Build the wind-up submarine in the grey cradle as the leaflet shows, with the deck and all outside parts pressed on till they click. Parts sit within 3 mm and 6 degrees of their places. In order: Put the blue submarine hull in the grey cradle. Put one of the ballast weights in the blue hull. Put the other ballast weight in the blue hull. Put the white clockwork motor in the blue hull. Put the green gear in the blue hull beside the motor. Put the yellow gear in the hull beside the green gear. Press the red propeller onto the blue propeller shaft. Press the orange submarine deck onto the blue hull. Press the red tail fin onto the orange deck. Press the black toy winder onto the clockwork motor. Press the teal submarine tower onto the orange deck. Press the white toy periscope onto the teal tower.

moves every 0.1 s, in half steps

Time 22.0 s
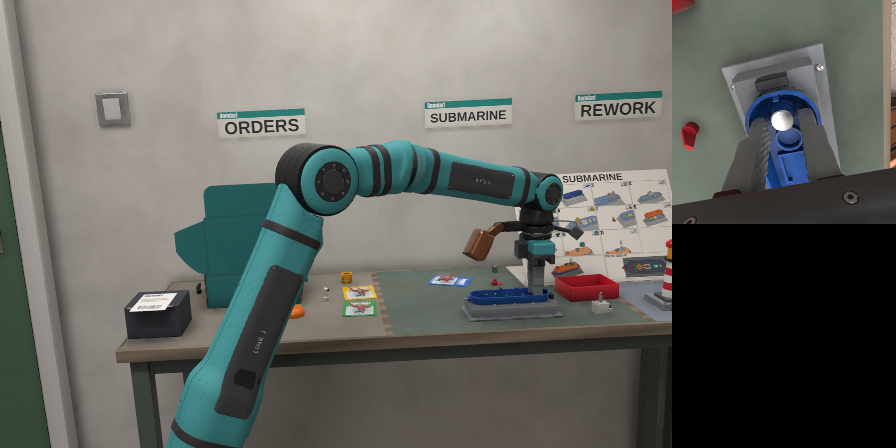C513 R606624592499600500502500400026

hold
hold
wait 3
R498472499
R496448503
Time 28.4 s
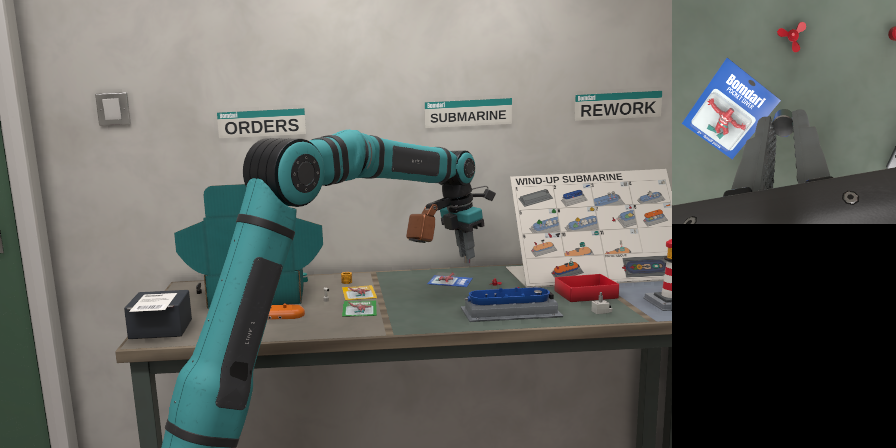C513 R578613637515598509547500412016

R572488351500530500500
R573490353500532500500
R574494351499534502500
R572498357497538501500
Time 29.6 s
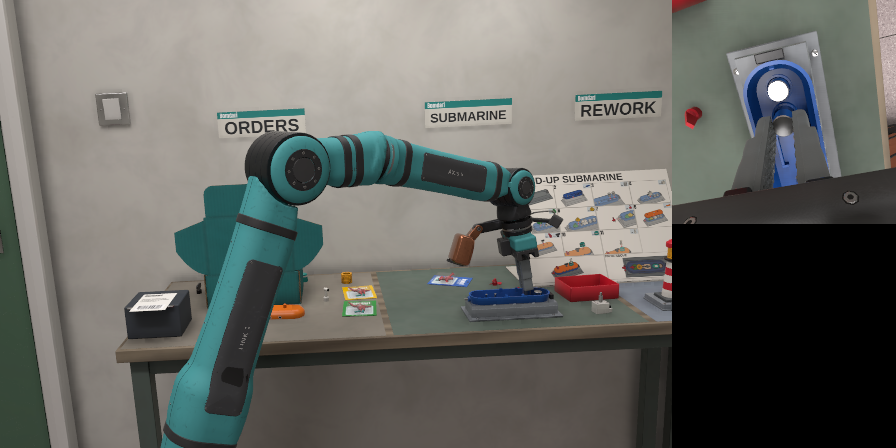C513 R601620592517599501502500400016

hold
R499496497
hold
R499498497
R499500497
R499508497498500499500
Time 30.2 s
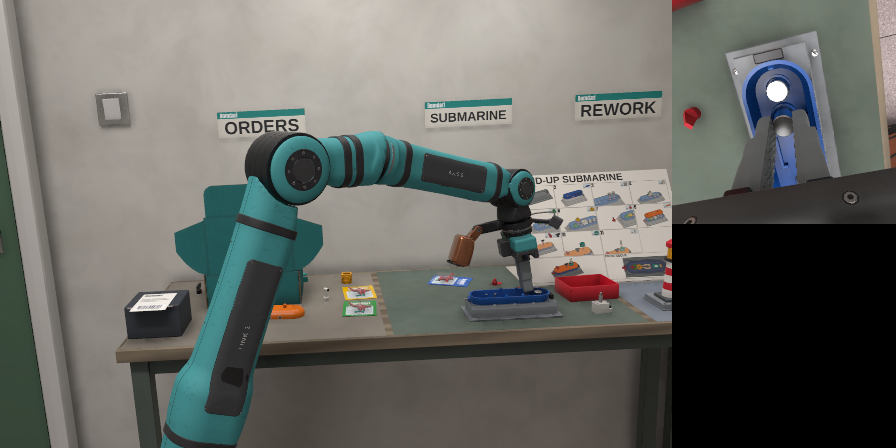C513 R601620592517599501502500400016

R499516497
R499518497
R498512499
hold
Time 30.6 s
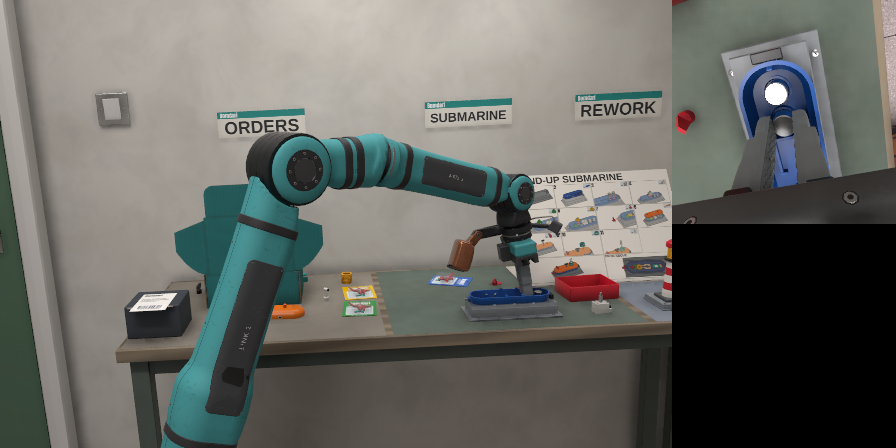C513 R601623592517598500502500400016

hold
R499498497
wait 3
R499498497500500500510
R499498497500500500506
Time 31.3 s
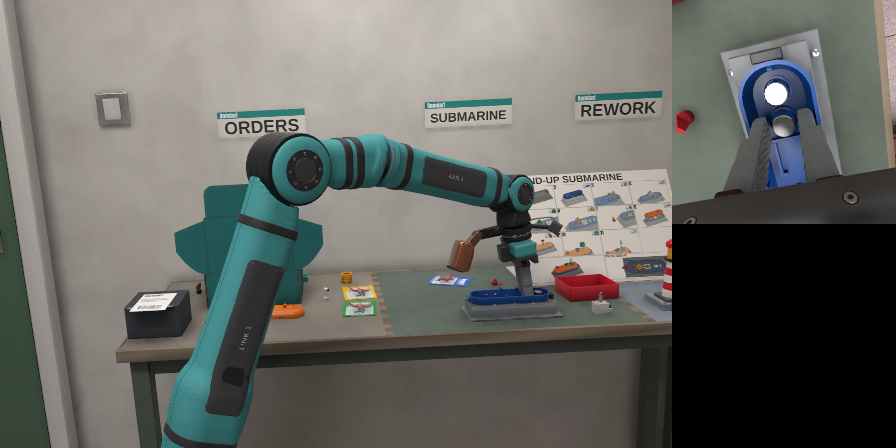C513 R601623592517599500502500400025

hold
hold
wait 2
R495472497
R493448497
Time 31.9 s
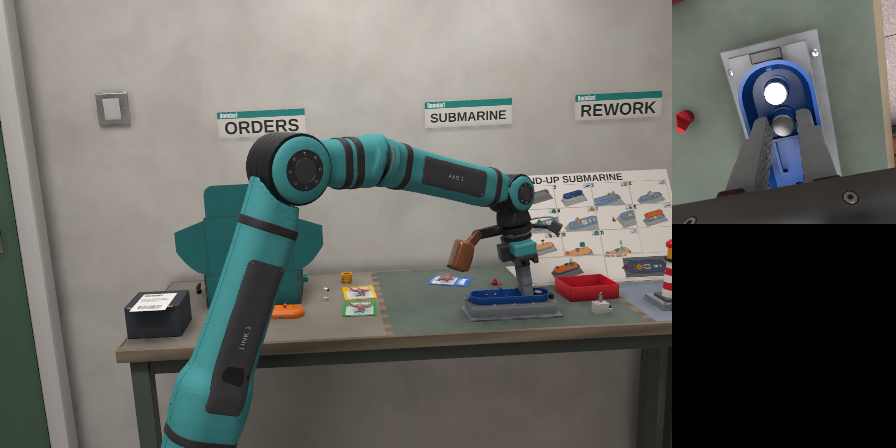C513 R601622592517599500502499400022

R506426496
R528426493501500503514
R569440490499502506500
R604458485500502509500
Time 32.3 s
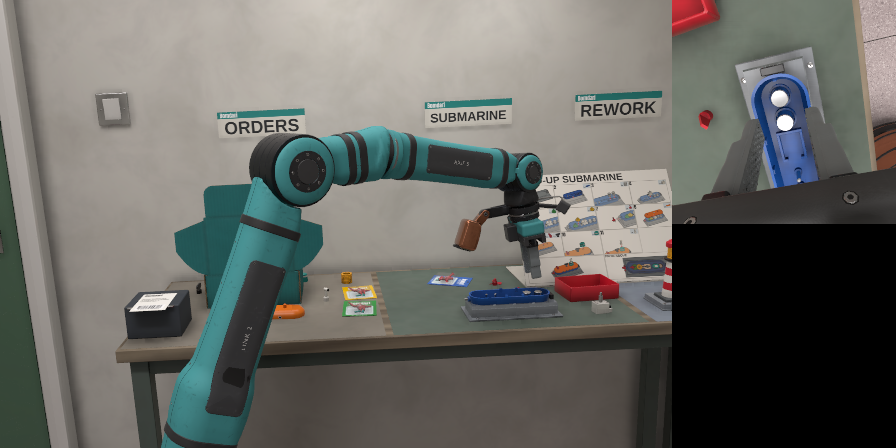C513 R606611591515599500502500400036

R632476482500498513500
R644492481500492513500
R643510479499484517500
R631526480499480517500
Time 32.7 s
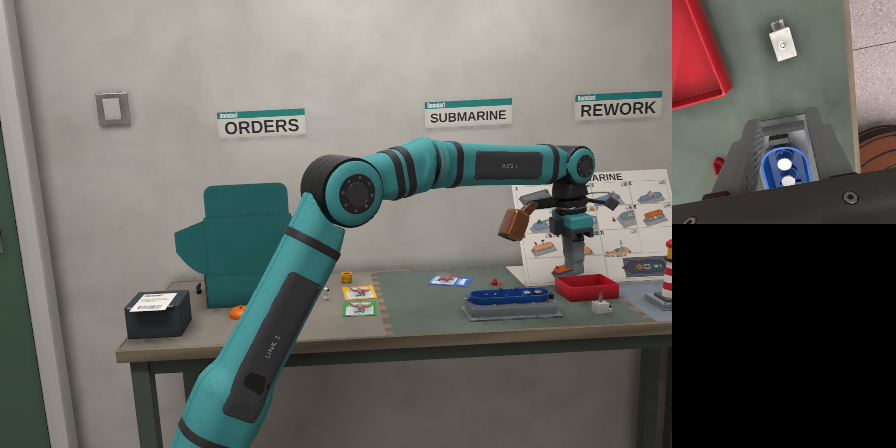C513 R629610588507600500507500400036

R603540484499482515500
R570546488499488511500
R537534493
hold
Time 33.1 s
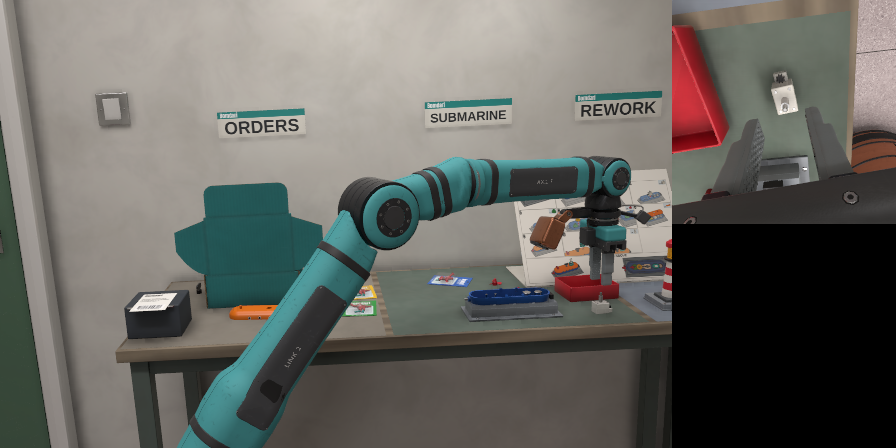C513 R640617587500600500514500401036

R504504497500498500500
hold
hold
hold
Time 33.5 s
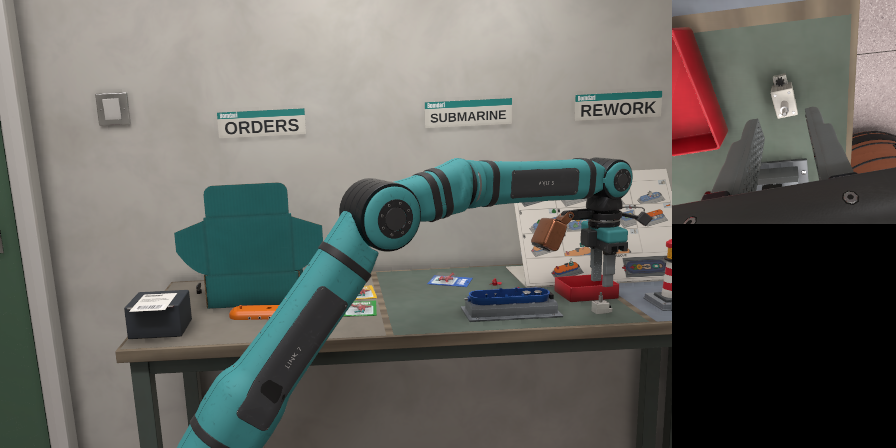C513 R641617587500600500515500401036

R497514496
R497530496
R497546496500502500500
R499552497
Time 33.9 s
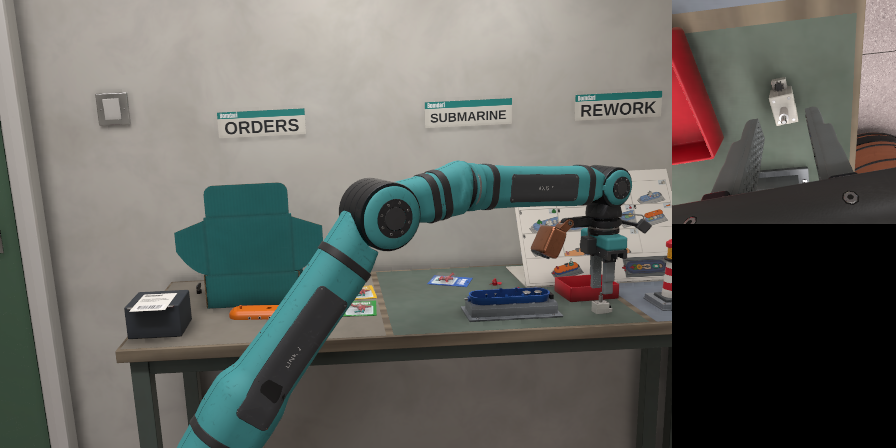C513 R640621586500600500514500401036

R497554496
R498550499
R496534498
hold
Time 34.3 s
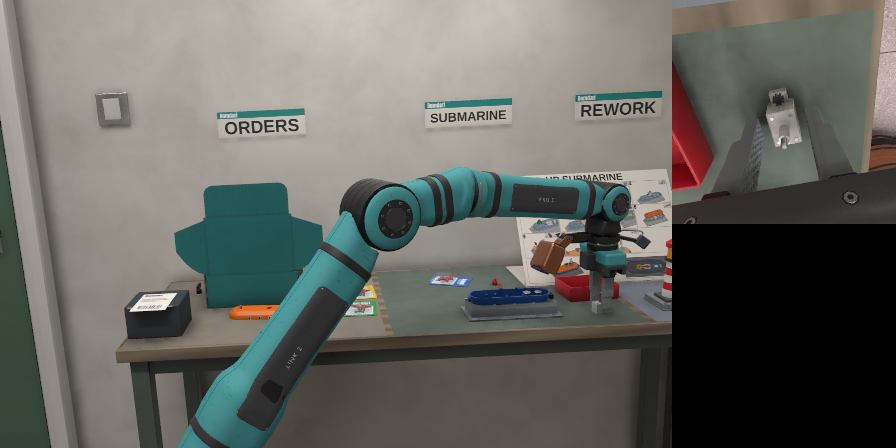C513 R640630586500600500514500401036

R499502497
hold
hold
hold
R499496497500500500464
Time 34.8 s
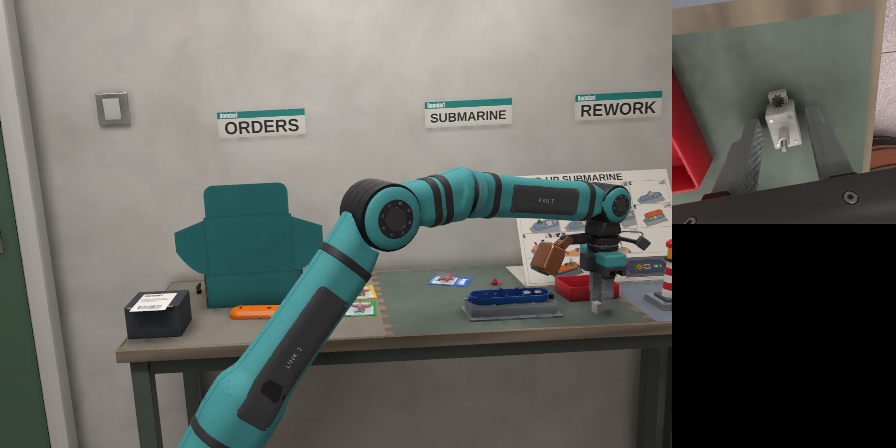C513 R640631586500600500514500401036

hold
hold
hold
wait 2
R498486499
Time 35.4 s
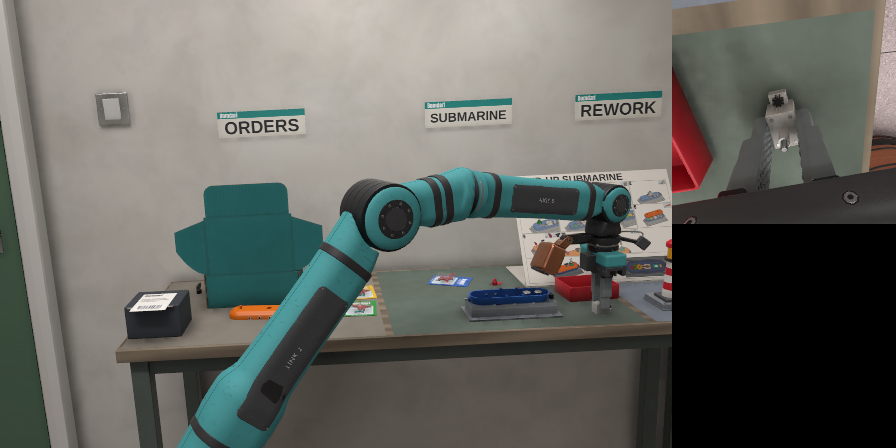C513 R640630586500600500514500401021

R496474498502502501500
R494462499502520501500
R487456499500540500500
R479452501500564500500
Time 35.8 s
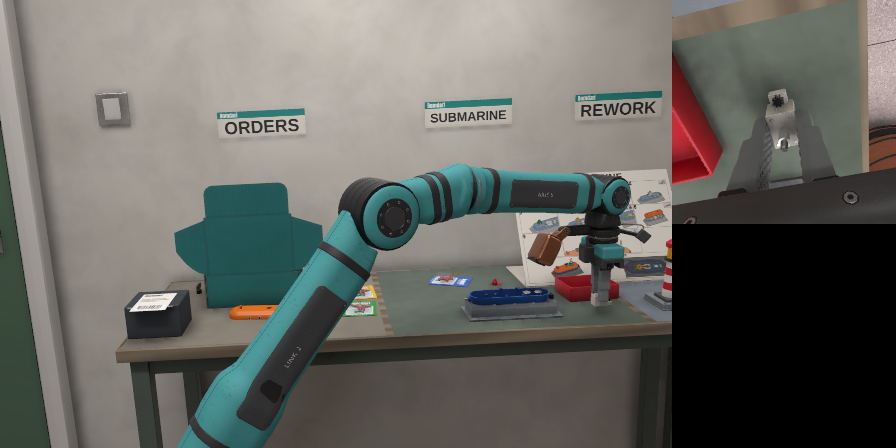C513 R639625586500600500501500400021

R469450501500578500500
R460450501500588500500
R453454502501592498500
R447456504501592498500
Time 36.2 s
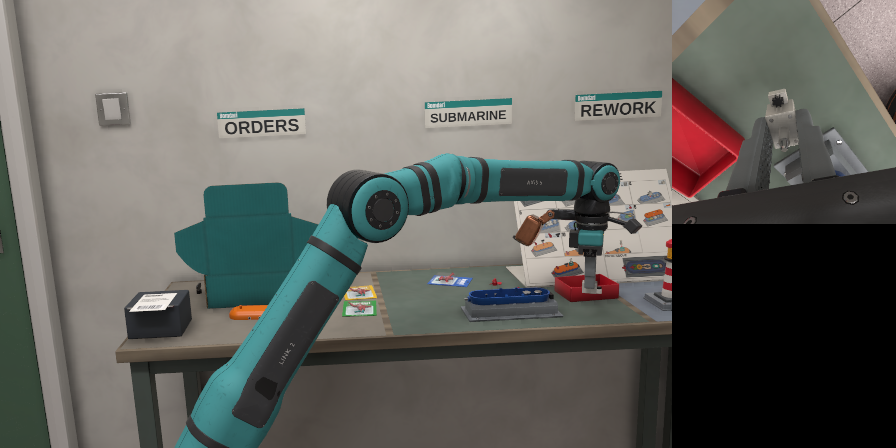C513 R633618587500600500454500411021

R443460504500592500500
R443462504502592501500
R444466502502592501500
R444470502502592501500
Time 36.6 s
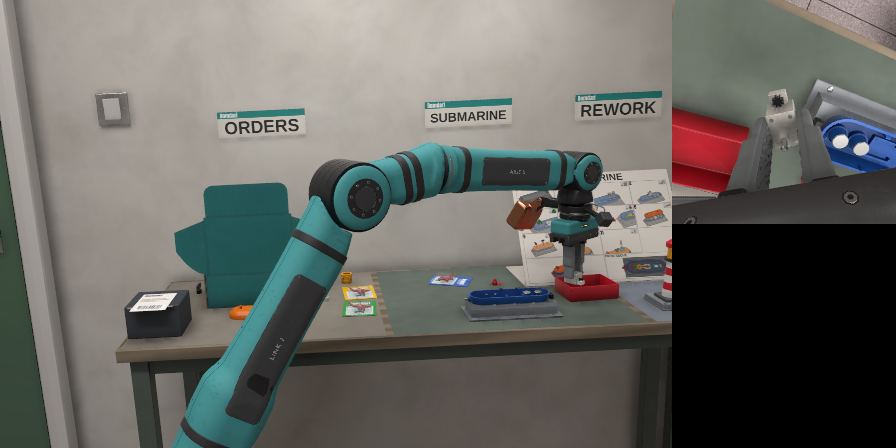C513 R624612588500600500416500446021

R442474501500592500500
R444478502500594500500
R443482504500594500500
R445486505500594500500
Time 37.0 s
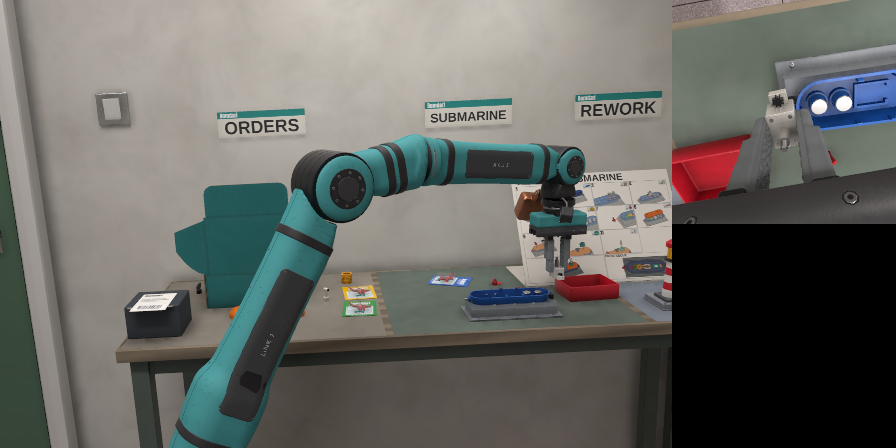C513 R615609589500600500400500497021

R445490503500592500500
R445494503500592500500
R445496503501592498500
R445500503500594500500
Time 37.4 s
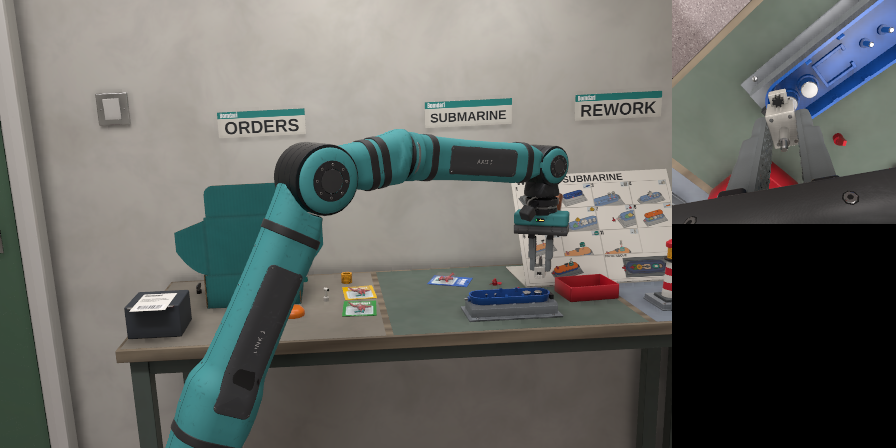C513 R606609590500600500412500547021

R447502504500594500500
R450508503500594500500
R452510504500592500500
R453516502500592500500
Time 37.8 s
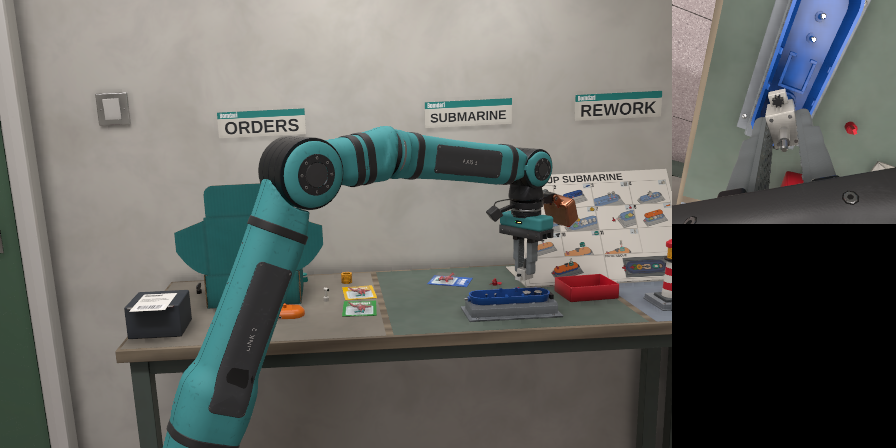C513 R598610591500600500448500585021

R457522502500590500500
R464526501500584500500
R471530500500570500500
R482536500500546500500
